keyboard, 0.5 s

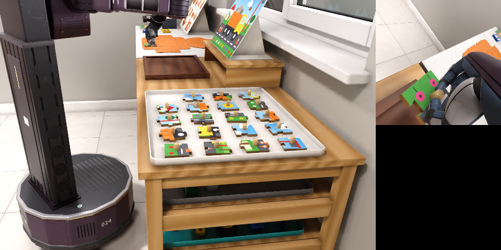R -174 330 1596, -1 100 0, -49 0 87, 3, tips 14 27 90, 15 47 92, 5 38 54, -9 35 48, -18 35 44. Base. Camera 1161, 1 43 90, 100 -2 0

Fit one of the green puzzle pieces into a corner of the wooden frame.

> a2 r1 x3 B 13 -16 0.1
